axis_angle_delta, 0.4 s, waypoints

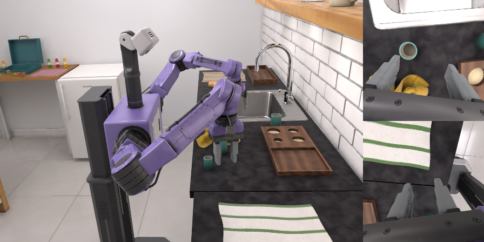R 394 -344 186, 0 1 -100, -96 -26 0, 40. L 484 287 126, 10 26 -96, 96 -28 3, 84. Base. Camera 341 -1221 680, -8 92 -38, 100 6 -5

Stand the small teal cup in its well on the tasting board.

right position: 0.4 -4.1 -1.3; rotation: -0.01 -0.01 1.00 29.1
left position: -2.0 2.0 -1.9; rotation: 0.13 -0.10 -0.99 46.0
base: 0.0 0.0 0.1
